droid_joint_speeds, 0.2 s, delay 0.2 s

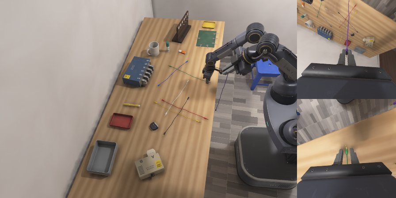R joints -2 46 -20 87 -8 45 17, 526 -294 17, 0 -1 -100, 38 92 0, 22. L joints -46 18 -14 52 -22 85 36, 501 92 544, 57 -14 -81, -12 96 -25, 7. Torso joints 447. Base. Camera 666 850 1372, 17 -57 -80, -99 -12 -12

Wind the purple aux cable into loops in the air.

[0.00, 0.02, 0.00, 0.01, 0.00, -0.03, 0.00, 0.80, -0.01, -0.01, -0.02, 0.03, 0.01, -0.02, 0.00, 1.00, 0.042, 0.000, 0.000, 0.00]
